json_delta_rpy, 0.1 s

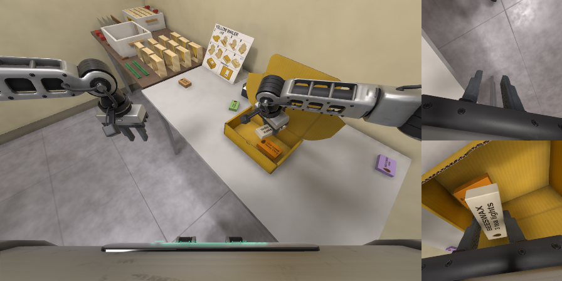R 474 -233 121, 18 -37 -91, 89 45 -1, 40. L 400 240 161, 0 0 -100, 0 100 0, 34. Base. Head 0 54. Camera 113 0 540, 58 0 -81, 0 -100 0

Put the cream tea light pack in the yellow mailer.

{"right": {"position": {"x": 17.6, "y": 13.8, "z": -0.6}, "rotation": {"roll": -0.1, "pitch": 0.2, "yaw": 3.7}, "grip": 0.31}}
